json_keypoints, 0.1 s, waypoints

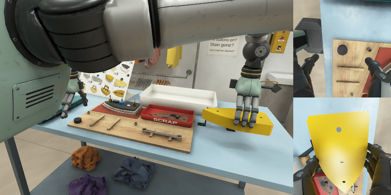R 490 -572 140, -1 -1 -100, -100 3 1, 107, tips 0 -64 145, 23 61 147, 0 61 147, -23 57 147. L 422 118 84, 0 -2 -100, 100 -2 0, 114, tips 0 67 145, 23 -102 129, 0 -65 147, -23 -103 129. Base. Camera -168 -405 417, 89 28 -35, 31 -95 3
{"right": {"points": [491.1, -570.9, 260.0, 553.3, -573.5, 139.5, 426.8, -570.2, 140.6], "thumb": [0.0, -63.7, 145.3], "index": [23.0, 61.3, 146.6], "middle": [0.0, 60.6, 147.2], "ring": [-23.0, 57.3, 146.6]}, "left": {"points": [421.8, 120.0, 203.6, 489.0, 117.1, 83.6, 354.6, 119.4, 83.6], "thumb": [0.0, 67.0, 145.3], "index": [23.0, -102.2, 129.3], "middle": [0.0, -65.2, 147.3], "ring": [-23.0, -102.9, 128.9]}, "base": [0.0, 0.0, 0.000]}

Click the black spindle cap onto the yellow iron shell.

{"right": {"points": [490.4, -570.8, 260.6, 545.0, -573.1, 140.1, 433.8, -570.2, 141.0], "thumb": [0.0, -26.7, 145.1], "index": [23.0, 39.2, 148.5], "middle": [0.0, 40.1, 149.1], "ring": [-23.0, 33.9, 147.3]}, "left": {"points": [420.8, 121.1, 196.4, 478.1, 118.2, 76.5, 364.0, 120.3, 76.3], "thumb": [0.0, 57.7, 145.3], "index": [23.0, -102.3, 129.2], "middle": [0.0, -52.0, 147.2], "ring": [-23.0, -102.9, 129.1]}, "base": [0.0, -0.7, 0.000]}
